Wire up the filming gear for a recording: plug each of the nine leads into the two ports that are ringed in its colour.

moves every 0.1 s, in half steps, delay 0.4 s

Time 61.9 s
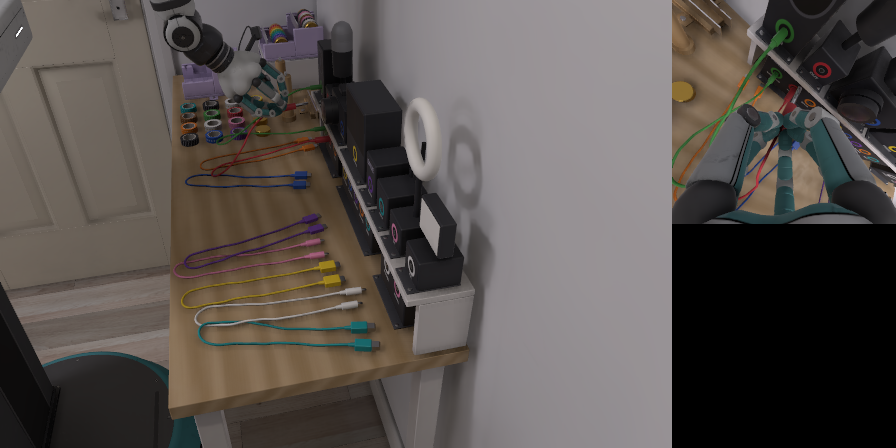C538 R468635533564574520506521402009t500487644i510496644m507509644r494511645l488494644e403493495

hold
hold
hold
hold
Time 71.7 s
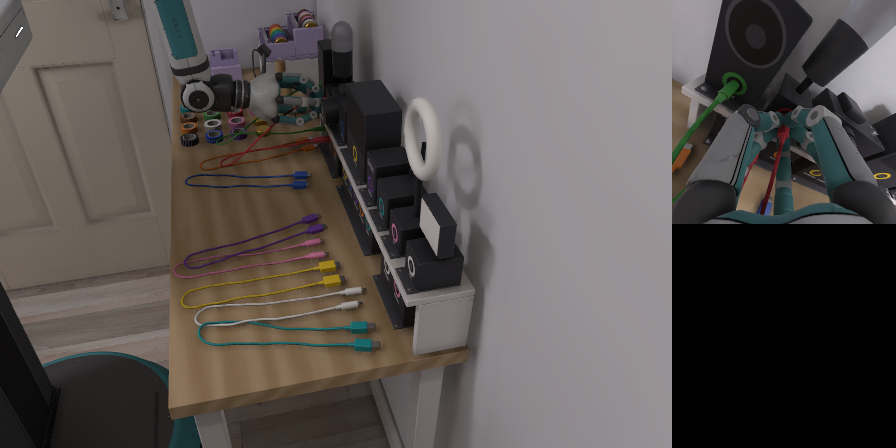C538 R487637536595523522514530406012t500487645i513496644m508511645r491512645l487495645e411523505

R453480471494502524500t500497501i502499501m502502501r499501500l498500500
R455500454497502516500t500495502i504499503m502503502r498502502l496499502
R464512432498502511500t500495502i505498503m503504502r498503503l496499503
R476514413498502511500t500496502i505499503m502503502r498503503l496499503
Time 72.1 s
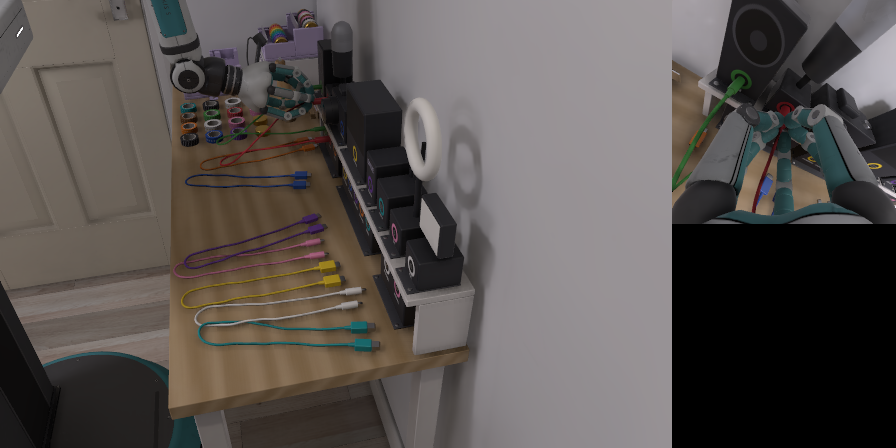C538 R481633535591537521510529405013t500487644i513496642m508512643r491513644l486495644e407511503

R492514404499502513500m502502502
R510512402498502514500t500498501i502499501l498499501
R519512398496502513500
R519512398496502513500r500501500
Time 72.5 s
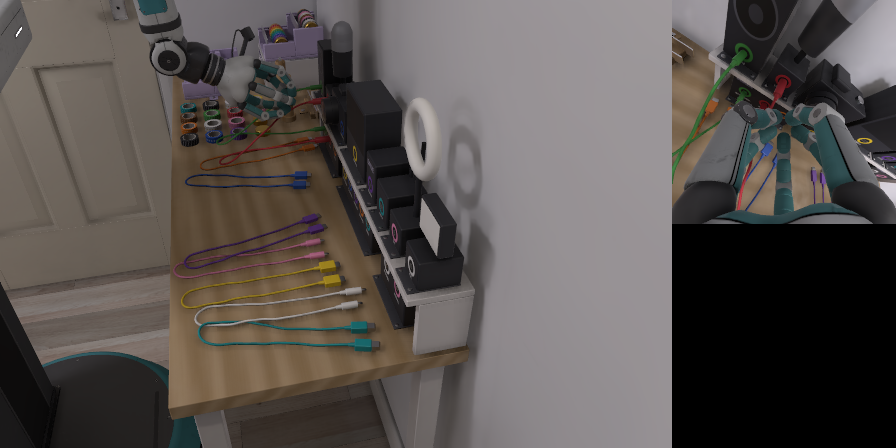C538 R471633523584551518505527404021t500481645i517494645m511515645r489515645l483494645e407500497

R519512401498502514500
R519512401498502514500
R519512398496502513500
R519512398496502513500
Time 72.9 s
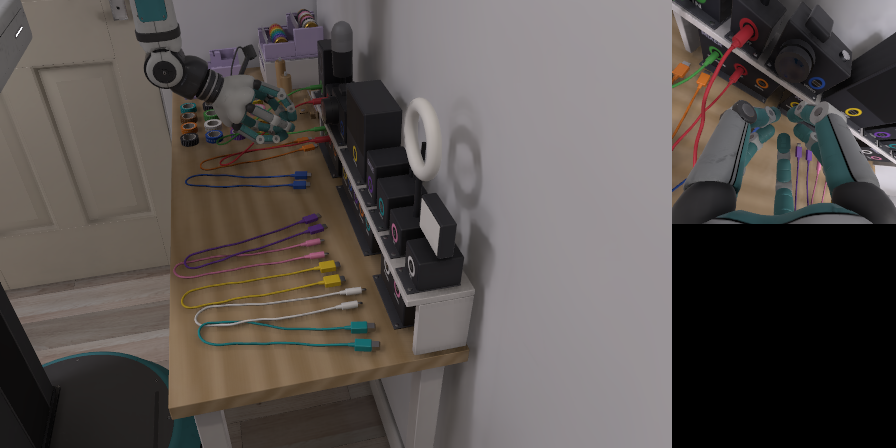C538 R473637501579560516501525403025t500479647i519494646m512517647r488516647l480494647e416498483

R519512398499502513500
R520512400499502513500
R520512400498502514500
R519512401496502513500
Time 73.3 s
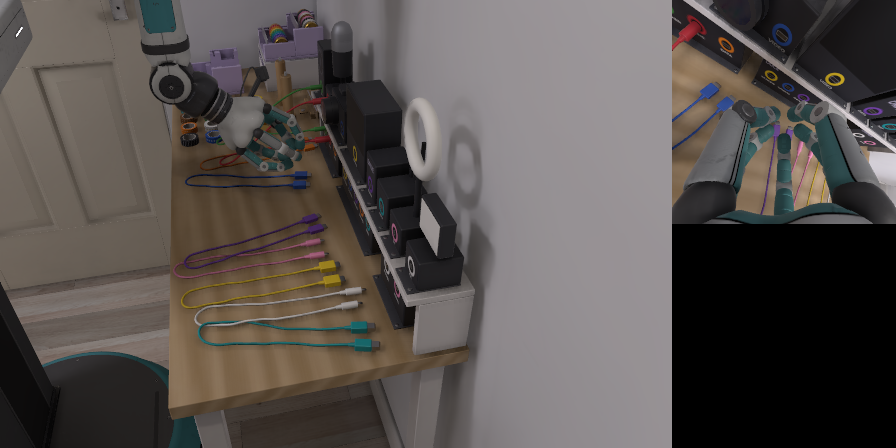C538 R477640479572568514497523403026t500479647i519493646m512517647r488517647l480493647e424496465

R517512400496502513500
R519512401498502514500
R519516401498502514500
R518522406496502513500
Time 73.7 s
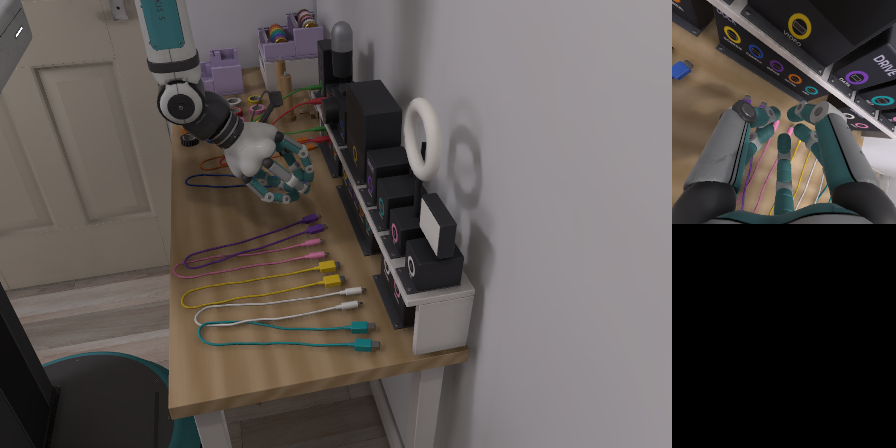C538 R482643457565575512494521402026t500479647i519493646m512517647r488517647l480493647e427495446

R516534420496502513500
R512542436498502511500
R508540456498500509500
R504534471497500506500
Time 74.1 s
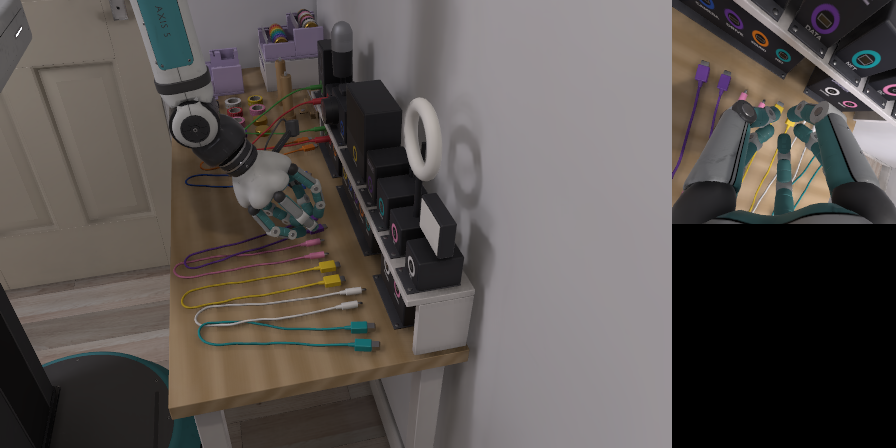C538 R486647435557582510491518402026t500479647i519493646m512517647r488517647l480493647e427498430

R502518486
hold
hold
R499498501
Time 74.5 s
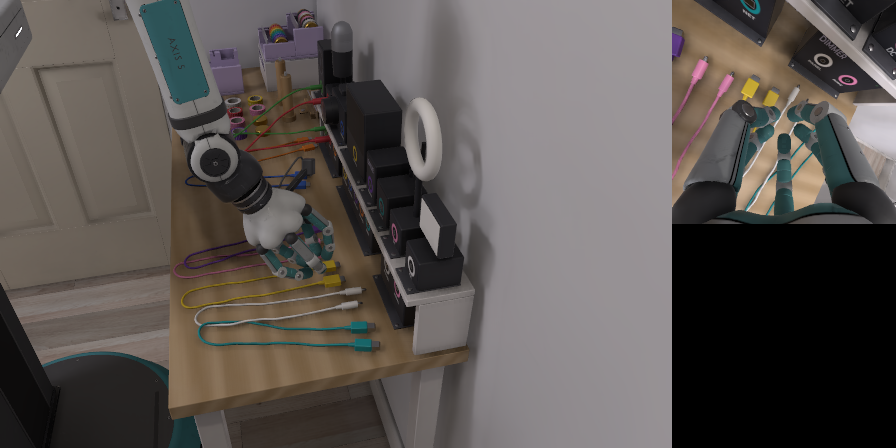C538 R488656423550586508489516402026t500479647i519493646m512517647r488517647l480493647e430505423

hold
hold
hold
hold
hold
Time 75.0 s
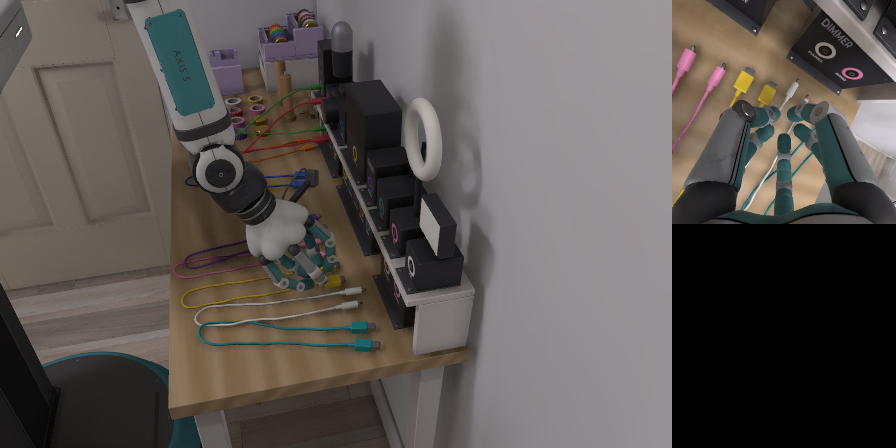C538 R489658422550586508489515402026t500479647i519493646m512517647r488517647l480493647e430506423

R497498503
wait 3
R514504502
R529512504
R537520507500502500500
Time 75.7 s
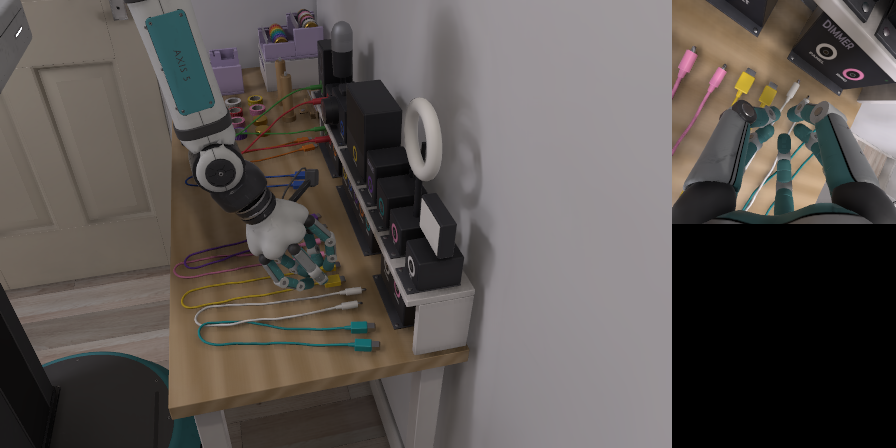C538 R489658422550586508489515402026t500479647i519493646m512517647r488517647l480493647e430506423

R539522508
R536522508
R529522504
R519520503
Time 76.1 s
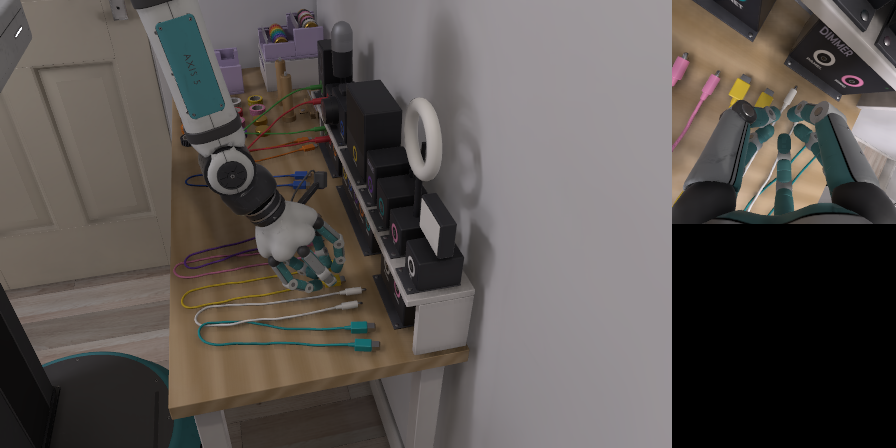C538 R494661423550586507488515402026t500479647i519493646m512517647r488517647l480493647e432510425

R511518502500498500500
R506514500500488500500
R500512497500480500500
R498510496500486500500l495500502
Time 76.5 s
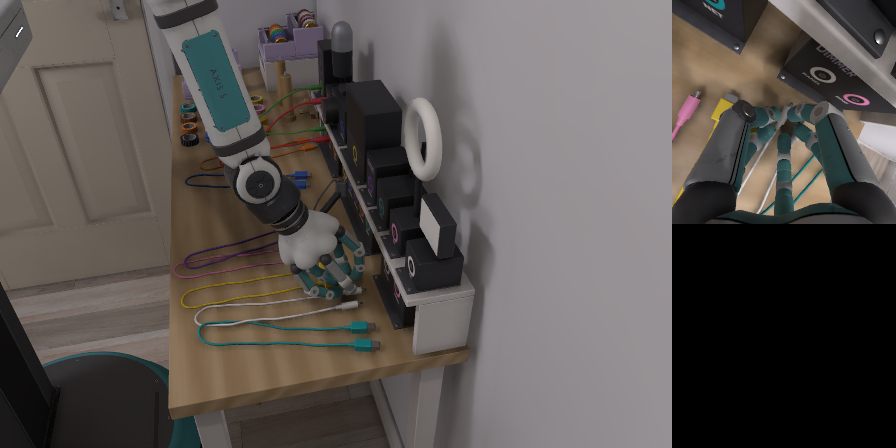C538 R501666424550587507488515402026t500479647i519493646m512517647r488517647l480493647e435516426

R498510496t500501500i499501500m499499500r501499500l495501502
R497510500t500503499i497501499m497497498r502497498l498502501
R497510500t500505498i494502498m495494497r504494497l500502500
R497508500t500505498i493502497m495493497r504494497l500501500
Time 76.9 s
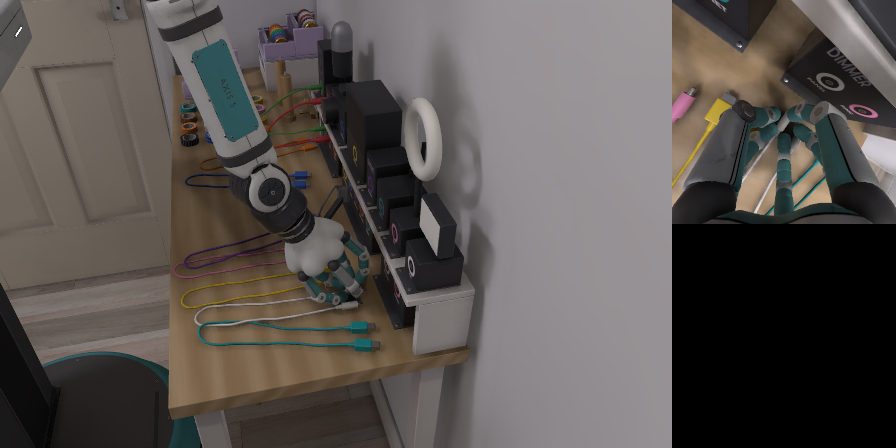C538 R502668424548587512497515401026t500479647i519493646m512517647r488517647l486493644e435519424

R494506500i496501498m498496498r502496498l497500501
R494506500t500502499i497501498m498498498r502496498l498501501
Rt500501500i500501500m499500500r500498500l497501502
R494504500t500502499i499501499m498499499r501497499l499502501
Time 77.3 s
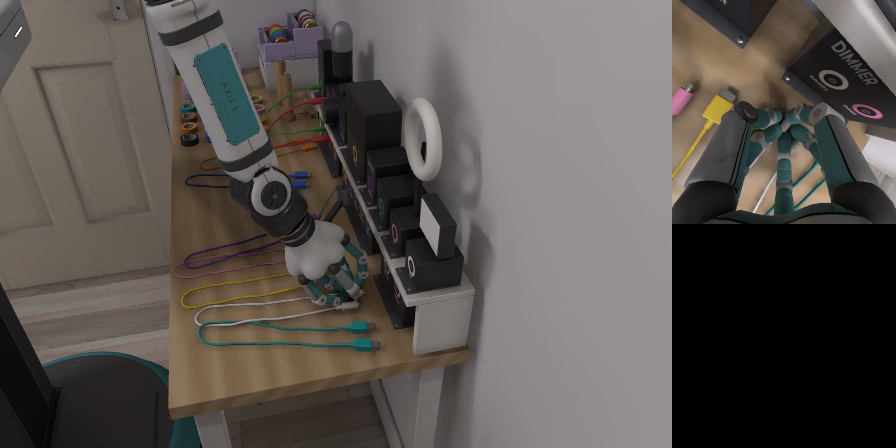C538 R502669424548587513497516401015t500483645i515495645m508512644r491514645l491496642e435520424

R494504500i498501500m498498499
Rt500503499
hold
Ri498501499
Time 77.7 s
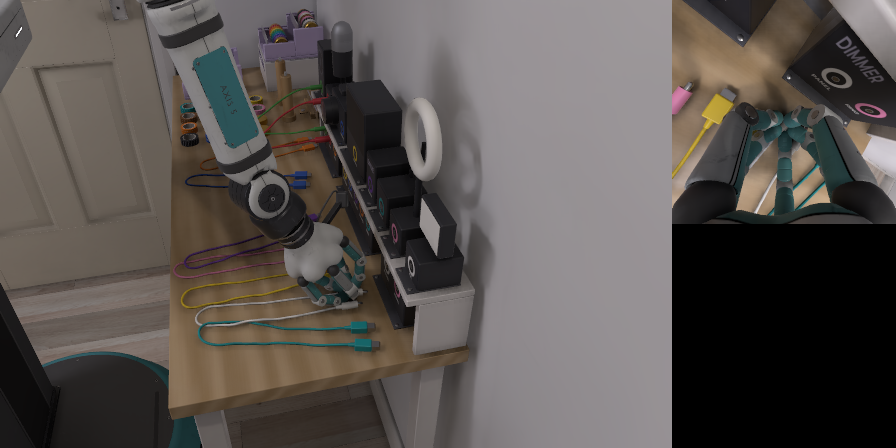C538 R501670424548587512498515401012t500484645i513496643m508510644r493512644l491495642e435520424

Rm498498499r501496499l499502500
Ri498501499l500502500
hold
R494504500503500497500
R494502500503500494500t500503499
R494500500501500493500
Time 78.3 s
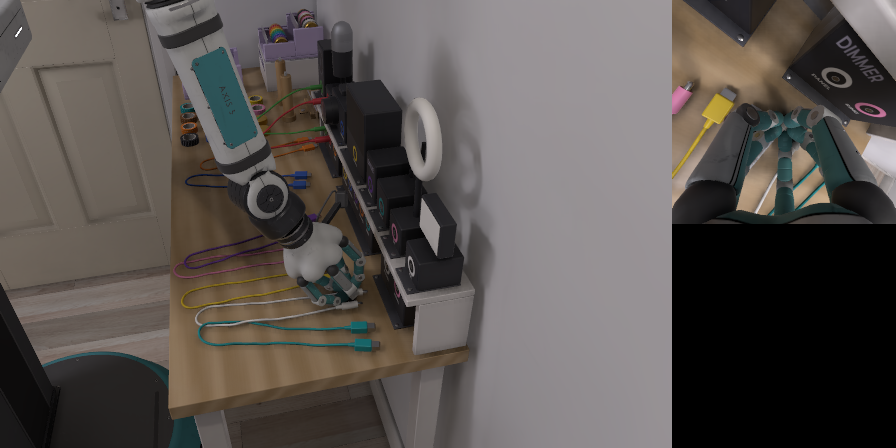C538 R501670424549586512497515401011t500485645i512496643m507510644r493512644l491495642e435520423

R494498500501500493500m498498499
R496496499502500491500i498501500
R496494499502500491500m498497499
R496494499502500491500l501502500
